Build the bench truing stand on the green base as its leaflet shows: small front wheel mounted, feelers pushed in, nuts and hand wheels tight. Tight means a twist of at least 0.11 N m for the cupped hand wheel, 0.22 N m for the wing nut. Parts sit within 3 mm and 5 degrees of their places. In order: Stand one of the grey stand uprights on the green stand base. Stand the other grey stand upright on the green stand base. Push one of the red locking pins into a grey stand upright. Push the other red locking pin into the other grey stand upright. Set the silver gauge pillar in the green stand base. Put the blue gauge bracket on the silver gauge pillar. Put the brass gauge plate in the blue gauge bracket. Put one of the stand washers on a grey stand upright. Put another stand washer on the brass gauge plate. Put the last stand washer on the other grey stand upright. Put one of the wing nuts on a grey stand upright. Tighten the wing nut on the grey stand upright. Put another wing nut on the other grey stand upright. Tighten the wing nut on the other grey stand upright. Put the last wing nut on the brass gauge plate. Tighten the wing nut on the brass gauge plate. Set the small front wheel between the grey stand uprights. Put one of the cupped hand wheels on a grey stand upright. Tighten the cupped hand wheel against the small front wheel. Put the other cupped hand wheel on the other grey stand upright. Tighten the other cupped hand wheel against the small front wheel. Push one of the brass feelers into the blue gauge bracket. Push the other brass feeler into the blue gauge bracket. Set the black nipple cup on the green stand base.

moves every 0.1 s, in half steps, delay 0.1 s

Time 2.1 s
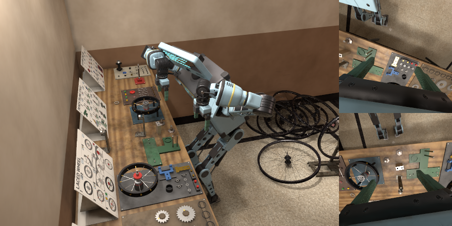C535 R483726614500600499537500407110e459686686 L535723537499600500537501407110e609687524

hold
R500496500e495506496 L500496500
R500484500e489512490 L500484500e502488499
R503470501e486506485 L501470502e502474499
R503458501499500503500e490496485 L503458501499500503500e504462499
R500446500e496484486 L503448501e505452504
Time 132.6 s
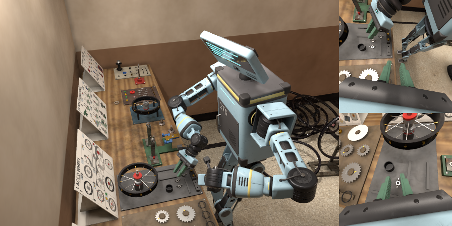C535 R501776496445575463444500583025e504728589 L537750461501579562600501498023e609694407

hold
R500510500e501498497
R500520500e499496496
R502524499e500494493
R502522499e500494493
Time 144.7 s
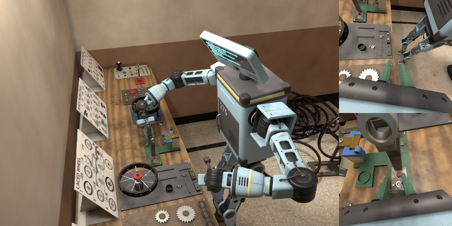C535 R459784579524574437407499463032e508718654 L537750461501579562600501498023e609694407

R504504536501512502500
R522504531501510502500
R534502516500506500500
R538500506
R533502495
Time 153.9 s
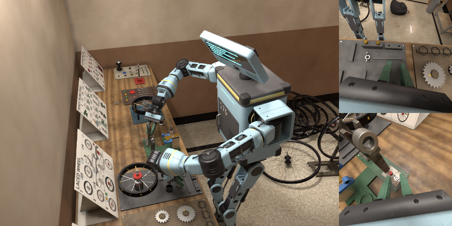C535 R458778584470573439410499543024e519706672 L508780484564577499501498400023e535709451

L493506504501510497500
L497504502501504497500
hold
hold
hold
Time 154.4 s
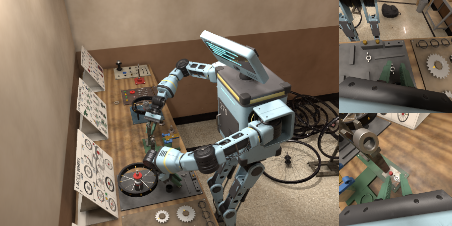C535 R458778583470573439410499543024e519706672 L506782486567574493490500401023e532711458

L500500500
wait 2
L499518503
L499534506501500502500
L501536504
L498530501
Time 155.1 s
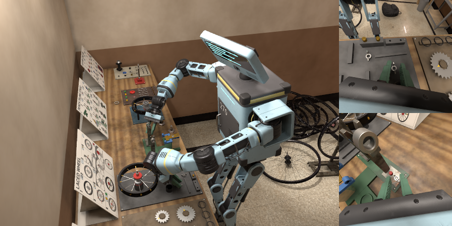C535 R458778583470573439410499543024e519706672 L506786487567574494490500401023e532714459

L500518500
L500506500
hold
L500500500500500500477
R500500500
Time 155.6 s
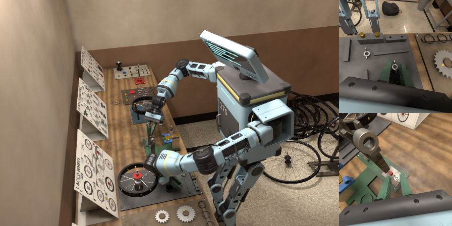C535 R458778583470573439410499543024e519706672 L506789487566575494490500401022e532716461

hold
hold
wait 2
L500480500
L498458504497496502500
L492456513492484510500e498462475
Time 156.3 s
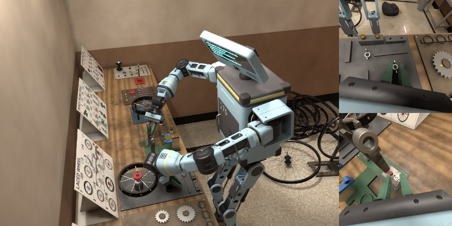C535 R458778583470573439410499543024e519706672 L506786487566575493490500400015e532715460

R500500500 L487466520488470518500e501462473
L484470527484460523500
L478466529481454526500
L478472531481450526500
L476474533484448527500
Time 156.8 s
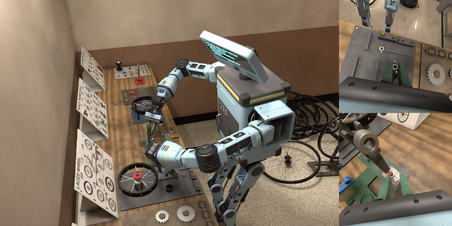C535 R458778583470573439410499543024e519706672 L501777493552586501525486404015e533705453

L478478531488448525500
L478480531489446524500
L478482531491446523500
L478484531493446522500e506474487
L478486531497444521500e505476490
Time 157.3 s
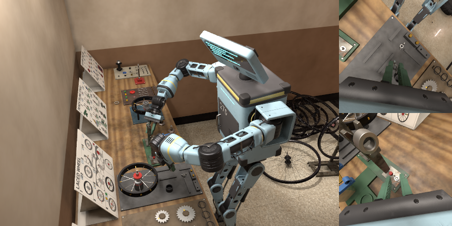C535 R458778583470573439410499543024e519706672 L495772502528595510570486430015e535699448

L476488533499444520500
L478490531500444519500
L478496531505444518500
L478496531508444519500
L478496531509444518500
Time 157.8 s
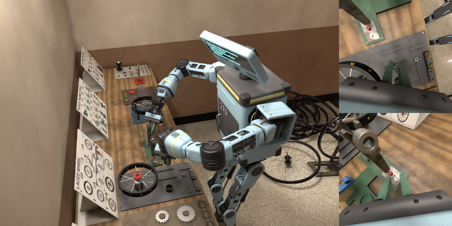C535 R458778583470573439410499543024e519706672 L488769510503598518597502476015e536694446

L478498531513444516500
L478500531516444513500
L478504531519444514500e500502500
L478506531520444513500
L480508532522446512500
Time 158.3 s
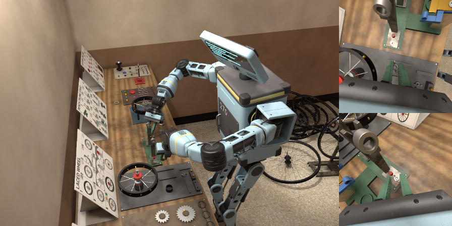C535 R458778583470573439410499543024e519706672 L483769518480595525596514524015e537694445

L480510532525448512500
L478514531528448513500
L478516531531450511500
L479518530533452510500
L478520529533454510500
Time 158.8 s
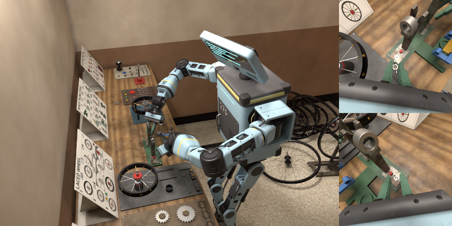C535 R458778583470573439410499543024e519706672 L476773527454583530568511573015e537704446

L479522526527462509500e507562514
L478526521519472507500
L478528517509486503500
L479526511503494501500
L487516506
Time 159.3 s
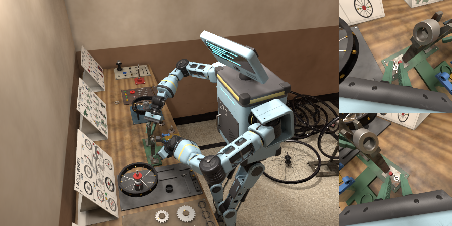C535 R458778583470573439410499543024e519706672 L470780532441575531546500589015e538719450

L495510503
L498504501
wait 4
L499502498
L499506498
L501510497503500501500
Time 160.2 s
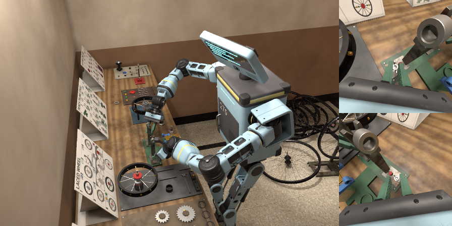C535 R458778583470573439410499543024e519706672 L468782533441575530546500589015e538721452

L501512497
L499512498502498499500
L499510498
L500510500
L500510500
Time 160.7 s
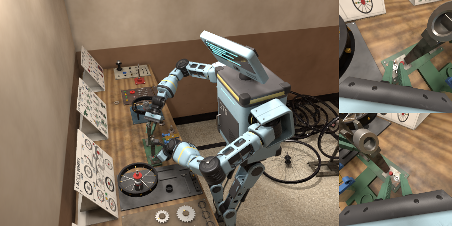C535 R458778583470573439410499543024e519706672 L468785532441574531545499589015e539723452

L500510500
L500500500
hold
hold
hold
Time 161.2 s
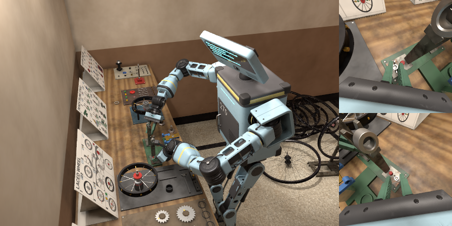C535 R458778583470573439410499543024e519706672 L468786532441574531545499589015e539724453

hold
hold
L500500500500500500511
hold
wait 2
L500500500500500500507
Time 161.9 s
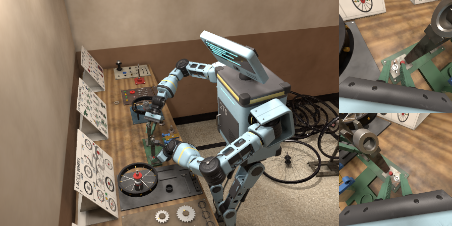C535 R458778583470573439410499543024e519706672 L468786532441574531545499589026e539724453

L498496497
L494492494499500498500
L494490494
L498494497497500499500
L509496485
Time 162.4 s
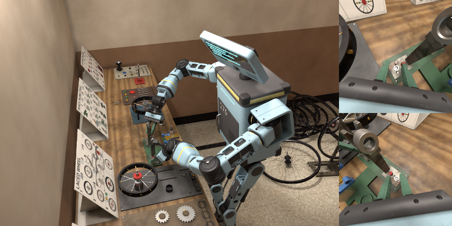C535 R458778583470573439410499543024e519706672 L468785532441575531545499589033e538722452

L521498470
L509500463
L489502464
L474502472500498500500
L466504481
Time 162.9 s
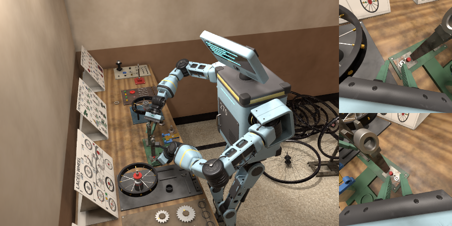C535 R458778583470573439410499543024e519706672 L469784525441575530545499589033e541721447

L467504500
L466504513e478492529
L473504525
L484504530498496501500
L501500535
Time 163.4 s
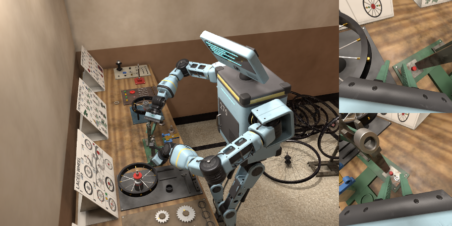C535 R458778583470573439410499543024e519706672 L462784525441575530545499589033e538720451

L517498534
L528496527
L535496517502500499500
L536502500
L533504485
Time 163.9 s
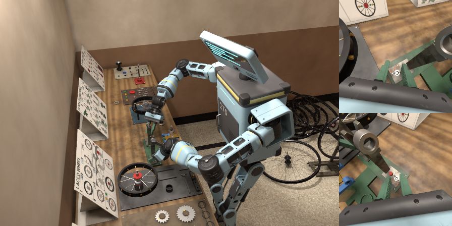C535 R458778583470573439410499543024e519706672 L464784532440575529543500590032e538722454

L525504472e515494471
L510502465
L491498465500498500500
L481502467
L469502478
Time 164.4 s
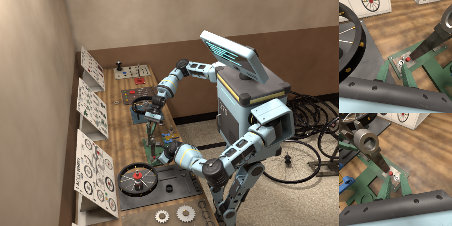C535 R458778583470573439410499543024e519706672 L470784527441575529543499590033e541722447

L463502488
L466502506498498501500
L468502516
L479504526
L493502533e485502529
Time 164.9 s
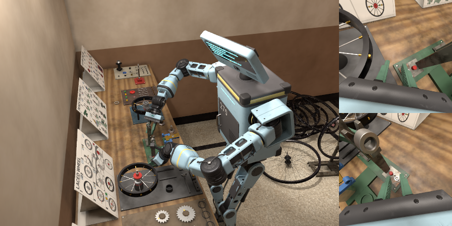C535 R458778583470573439410499543024e519706672 L462785524440575528542500591033e539721451

L510500537500498500500e488502522
L521498532
L531498525
L537500509
L535502491
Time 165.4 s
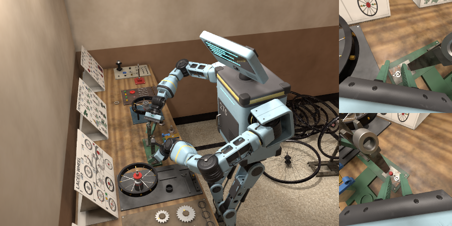C535 R458778583470573439410499543024e519706672 L464785532440575527541500591032e537722455

L533502481
L519504471
L501502466500498500500
L486500464
L476500468
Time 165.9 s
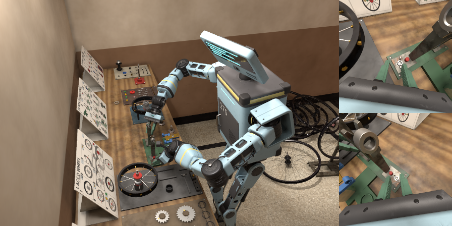C535 R458778583470573439410499543024e519706672 L470785527440575527540500591033e541723449

L474500479
L478502495e489488509
L485502503e489490509
Le494496506
hold
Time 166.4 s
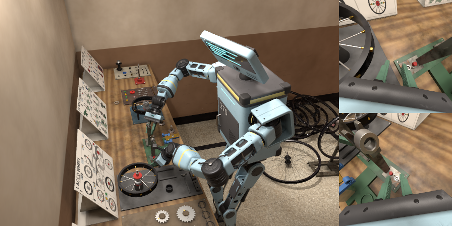C535 R458778583470573439410499543024e519706672 L466785523439575527540500592033e540721448

hold
hold
L477502513
L463504527502500499500
L474504536
L497502535
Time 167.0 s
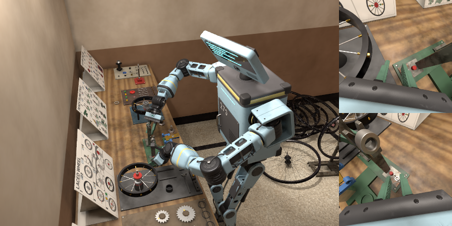C535 R458778583470573439410499543024e519706672 L463785524440575527540499592033e538721452

L517498534
L527496530501500502500
L533498517
L536500496
L534502483
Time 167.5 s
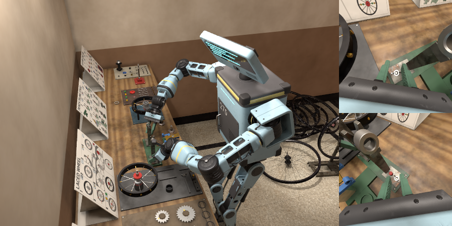C535 R458778583470573439410499543024e519706672 L465785532439575527540499592032e538723455

L527504475
L510504467e511490476
L489500464
L476500468
L471502471
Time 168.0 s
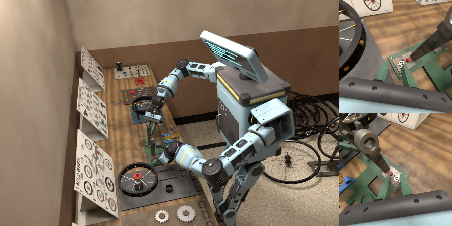C535 R458778583470573439410499543024e519706672 L470785526440575528540498591033e541722448

L466504489
L462502508
L468502521
L474502526
L493500533
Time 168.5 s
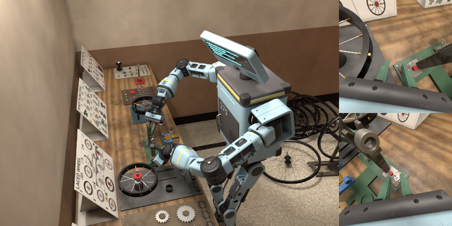C535 R458778583470573439410499543024e519706672 L463785524440575528540498592033e539721451

L513496534
L525494531e495502510
L533496524
L532498505
L534502490
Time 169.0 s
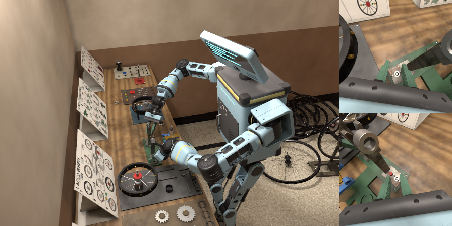C535 R458778583470573439410499543024e519706672 L465785532439575527540499592032e537723455

L525504484
L515506486499500498493
L503506501
L493504512
L489508512500500500500
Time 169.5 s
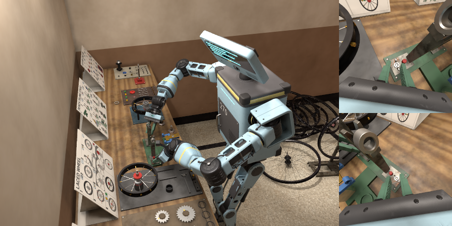C535 R458778583470573439410499543024e519706672 L470785530440575527540499592026e539724452

L492512510
L498510504
hold
hold
L500500500500500500475
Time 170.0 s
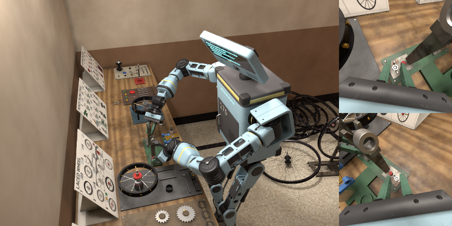C535 R458778583470573439410499543024e519706672 L468788532440575527540499592026e539725454

hold
hold
hold
L500500500500502500500
L500500500500510500500
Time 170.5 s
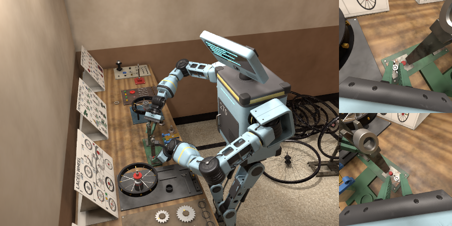C535 R458778583470573439410499543024e519706672 L468788532440575527540499592015e539725454

L500500500500520500500
L501502502500528500500
L501502502500534500500e489462490
L501502502500536500500
L503502501500536500500
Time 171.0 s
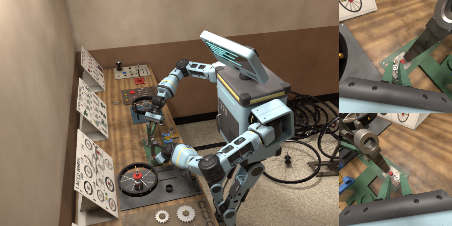C535 R458778583470573439410499543024e519706672 L468788533446575538557499582015e538720452

L503504501500536500500
L503504501500534500500e482456509
L502504499500528500500e490478507
L502502499498522501500
hold
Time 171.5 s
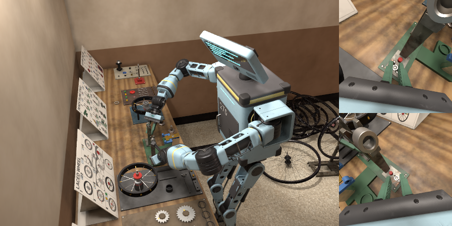C535 R458778583470573439410499543024e519706672 L468787533460574554579498562015e534709453

hold
L499502498500504500500
hold
hold
L500500500500500500500
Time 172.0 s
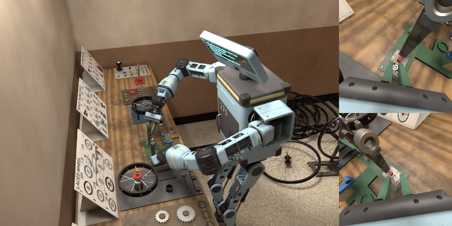C535 R458778583470573439410499543024e519706672 L468787533463574555582498557015e533709453

hold
hold
hold
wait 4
L500500500500500500510
L500500500500500500509
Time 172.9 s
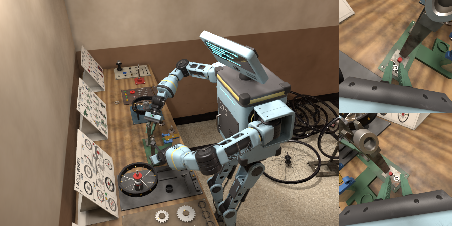C535 R458778583470573439410499543024e519706672 L468787533463574555582498558015e533709453

hold
L504488495500502500500
L510468486
L522462476492504498500
L540472466482506495500
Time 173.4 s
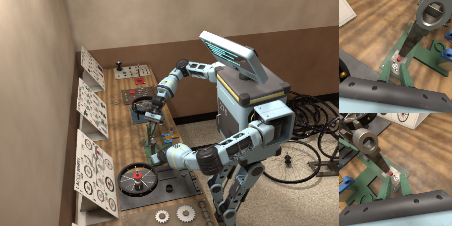C535 R458778583470573439410499543024e519706672 L470783531463575555582499557024e534707451

L552488463477508491500
L557500463473508489500
L552506466473510489500e501460497
L547506469475510490517
L545506473477508491500
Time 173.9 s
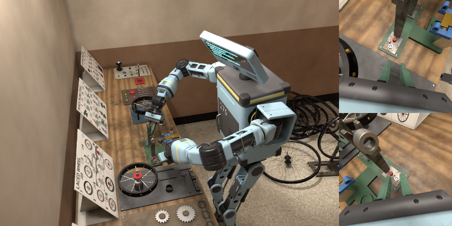C535 R458778583470573439410499543024e519706672 L483781522473588540587504550024e536695446

L545508473479508490500
L543506472479508490500
L547504469476510489500
L547504469476510489500
L542504473481508489500
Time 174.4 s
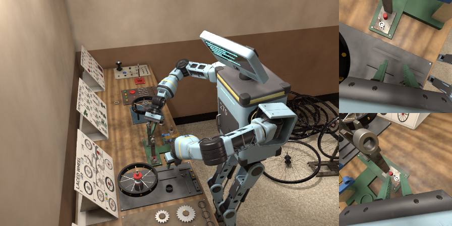C535 R458778583470573439410499543024e519706672 L495782515483596524590505542041e536688446

L543504472480508487500
L554506465474512486500e498494501
L550504467477510487500e501502497
L537502476483508489500
L522500486490506495500
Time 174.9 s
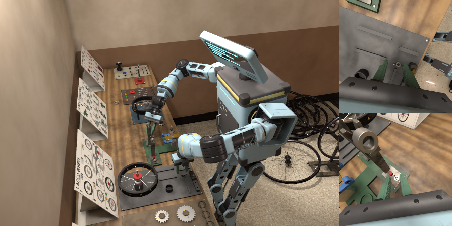C535 R458778583470573439410499543024e519706672 L508783507497600505594501533041e536686446

L512502492493502497500
hold
hold
hold
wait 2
L502518503
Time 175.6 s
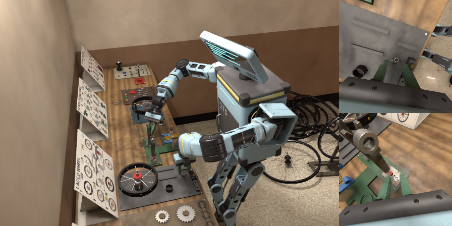C535 R458778583470573439410499543024e519706672 L511783505500600500595501531041e536685447

L503532505502498499500
L503536505
L499530503
L500518500
hold
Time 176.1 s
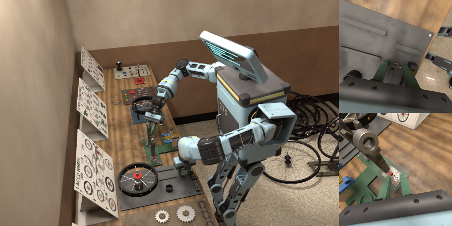C535 R458778583470573439410499543024e519706672 L512791506500600500595500532041e534690448

L500500500
L500500500500498500460
hold
L500500500500500500500
hold
hold
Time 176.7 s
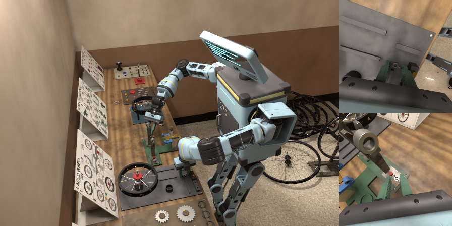C535 R458778583470573439410499543024e519706672 L512791506500600500594500533033e534691449

hold
R508484502 L500478500
R517468503 L498456504500502500500
R522466505 L494440520500508500500
R528482506 L491436542500514500500
R527502509 L485432560498520501500
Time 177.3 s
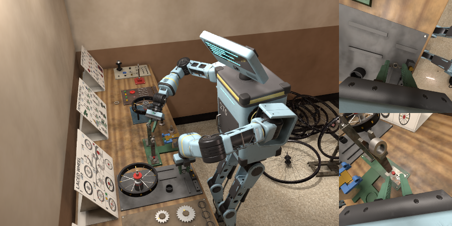C535 R461773584470573439410499543024e521704675 L511783508500600501595500530033e535686448

R526518507 L481430573499526498500e480460554
R522528505 L479430578499528498500e479464559
R517528503 L479434581500530500500e478472562
R511520502 L480446582500530500500e480482564
L479450578501528502500
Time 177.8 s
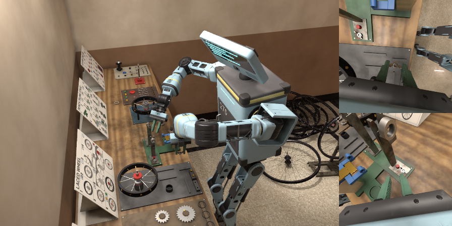C535 R467777586470573439410499543024e524705677 L506764527500600500600500507033e529677462

L483462566500522500500
L486476555500518500500
L485480558500520500500
L483480566501524502500
L485484560501522502500
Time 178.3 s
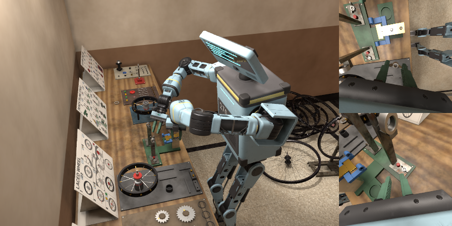C535 R468778586470573439410499543024e524705678 L501755545500600500599500485033e526675477

L489490545500516500500
L494496523500508500500
hold
hold
hold
